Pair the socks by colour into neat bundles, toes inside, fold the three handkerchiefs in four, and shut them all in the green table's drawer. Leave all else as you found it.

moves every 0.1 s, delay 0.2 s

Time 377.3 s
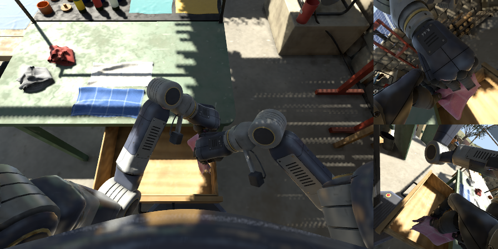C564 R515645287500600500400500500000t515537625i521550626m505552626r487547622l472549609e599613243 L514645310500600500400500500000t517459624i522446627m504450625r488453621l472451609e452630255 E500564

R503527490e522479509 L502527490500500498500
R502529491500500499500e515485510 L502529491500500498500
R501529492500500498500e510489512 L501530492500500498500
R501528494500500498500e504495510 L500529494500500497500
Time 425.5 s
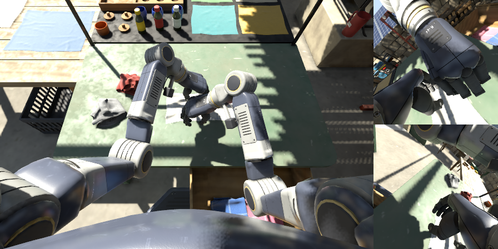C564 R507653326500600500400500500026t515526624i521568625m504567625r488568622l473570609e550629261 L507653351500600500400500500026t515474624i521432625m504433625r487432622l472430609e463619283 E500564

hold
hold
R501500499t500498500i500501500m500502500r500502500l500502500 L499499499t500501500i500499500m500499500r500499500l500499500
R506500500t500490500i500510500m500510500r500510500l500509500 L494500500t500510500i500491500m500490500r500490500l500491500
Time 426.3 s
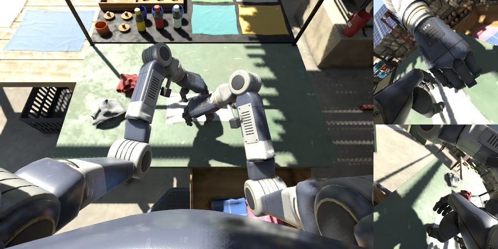C564 R510653326499600500400499500044t515518624i521577625m504577625r488577622l473579609e551629261 L504653351500600500400500500044t515482624i521424626m504423625r487423622l472422609e462619283 E500564

R520500501 L484500499
R520500502 L485500499
R518499503 L486500499
R516499503 L488499499500499500500
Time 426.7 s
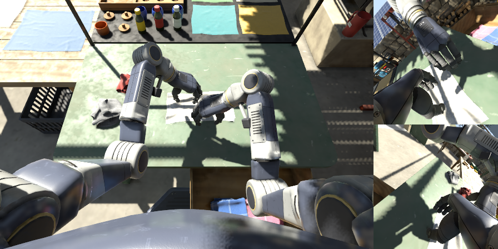C564 R519653327499600500400499500048t515515624i521578625m504579625r488579622l473580609e551629260 L497653351500600500400500500048t515485624i521421626m504422625r487421622l472420609e460620282 E500564

R514500504 L490499498
R513500510 L491500497
R512500517 L492500496
R510500523 L493500494
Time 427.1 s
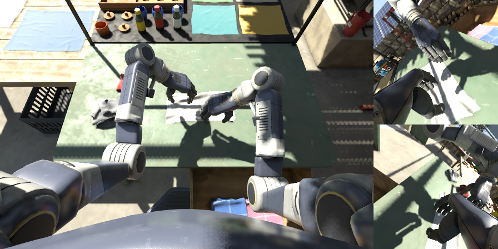C564 R526653329499600500400499500048t515515624i521578625m504579625r488579622l473580609e552629262 L492653351500600500400500499048t515485624i521421626m504422625r487421622l472420609e458621282 E500564

R509500528 L494500492
R507500530 L496500491
R504500530 L498501491
R501500532 L501501492
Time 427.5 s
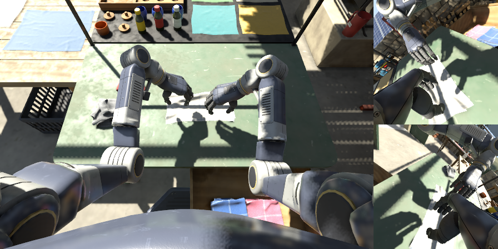C564 R531653342499600500400499500048t515515624i521578625m504579625r488579622l473580609e554625274 L489653348500600500400500499048t515485624i521421626m504422625r487421622l472420609e457623279 E500564

R498500533 L503500493
R496500534 L506500493
R495500533 L508501493
R494500528 L510501494
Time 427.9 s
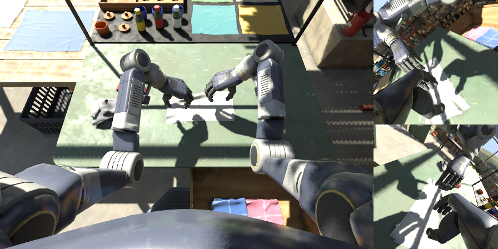C564 R531654355500600500400500500048t515515624i521578625m504579625r488579622l473580609e555621284 L490654345500600500400500499048t515485624i521421626m504422625r487421622l472420609e456624277 E500564

R492500520 L512501495
R491501510 L512502497
R490502503 L513502498
R488503500 L515503499
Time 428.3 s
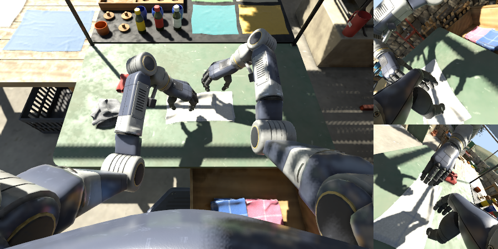C564 R528654367500600500400500500048t515515624i521578625m504579625r488579622l473580609e554613295 L495654343500600500400500500048t515485624i521421626m504422625r487421622l472420609e457624275 E500564

R486504499 L517504499
R484505498 L518504499
R484505499 L519504499
R484505499 L518505499
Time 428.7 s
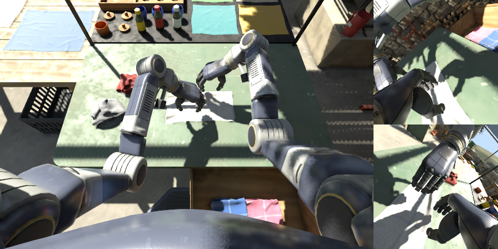C564 R522656367500600500400500500048t515515624i521578625m504579625r488579622l473580609e552612296 L502656343500600500400500500048t515485624i521421626m504422625r487421622l472420609e459624275 E500564

R485504499 L517505499
R486503499 L516504499
R488503499 L514503499
R493502498 L508502499
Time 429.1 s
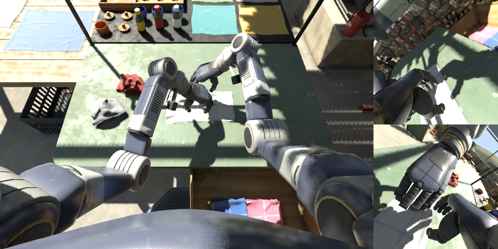C564 R516659367500600500400500500048t515515624i521578625m504579625r488579622l473580609e550613295 L510659343500600500400500499048t515485624i521421626m504422625r487421622l472420609e461623276 E500564

R497500498 L502500499
hold
hold
R500502499 L499502499
R500506499 L500506499
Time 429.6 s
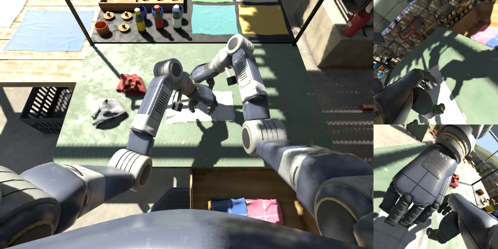C564 R513659367500600500400500500048t515515624i521578625m504579625r488579622l473580609e548613295 L513659343500600500400500499048t515485624i521421626m504422625r487421622l472420609e462623276 E500564

R500508499 L500508499
R500509499 L500509499
R500509499 L499510499
R500509499 L499510499
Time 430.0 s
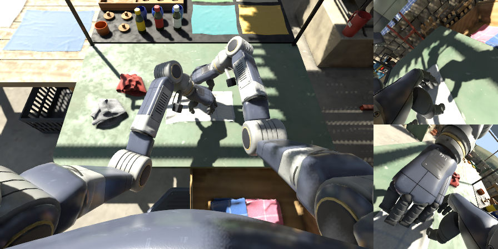C564 R513662367500600500400500500048t515515624i521578625m504579625r488579622l473580609e548613295 L513662343500600500400500499048t515485624i521421626m504422625r487421622l472420609e461623275 E500564

R500508499 L500508499
R500506499 L500506499
R500503499 L500503499
L499502499
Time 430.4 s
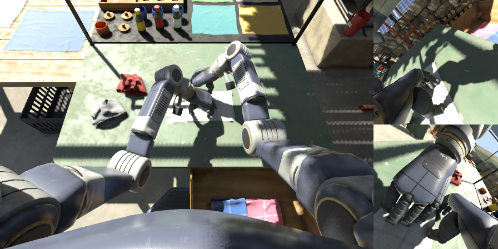C564 R513666367500600500400500500048t515515624i521578625m504579625r488579622l473580609e548613295 L513666343500600500400500499048t515485624i521421625m504422625r487421622l472420609e461623275 E500564

hold
hold
Rt500506500i500495500m500495500r500495500l500495500 Lt500494500i500505500m500505500r500505500l500506500
hold
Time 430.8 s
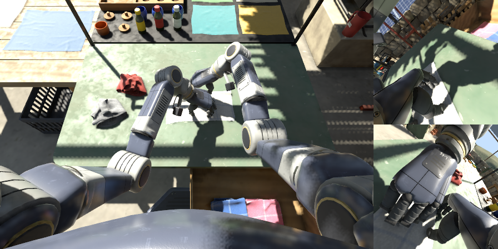C564 R513667367499600500400499500048t515515624i521578625m504579625r488579622l473580609e548613296 L513667343500600500400500499048t515485624i521422625m504422625r487421622l472420609e461623275 E500564

Rm500495500r500495500l500495500 Lr500505500
Rt500504500i500496500m500495500r500495500l500495500 Lt500496500i500505500m500505500r500505500l500505500
Rt500504500i500496500m500495500r500495500l500495500 Lt500496500i500505500r500505500l500505500
Ri500496500m500495500r500495500l500495500 Li500505500m500505500r500505500l500505500
